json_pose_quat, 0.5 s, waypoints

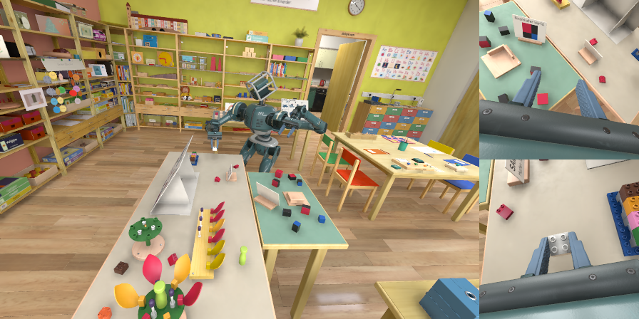R 536 -75 96, 51 49 -71, 69 -72 -1, 30. L 416 409 303, 74 -11 -67, -16 -99 -1, 56. Base. Camera 1610 866 695, -75 -49 -44, -58 81 9
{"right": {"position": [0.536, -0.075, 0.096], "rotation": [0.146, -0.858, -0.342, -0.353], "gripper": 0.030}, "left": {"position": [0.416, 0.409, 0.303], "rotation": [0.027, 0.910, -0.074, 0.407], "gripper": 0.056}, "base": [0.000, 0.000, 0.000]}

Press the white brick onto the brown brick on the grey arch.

{"right": {"position": [0.675, -0.152, 0.086], "rotation": [0.131, -0.868, -0.314, -0.360], "gripper": 0.001}, "left": {"position": [0.416, 0.410, 0.303], "gripper": 0.055}}
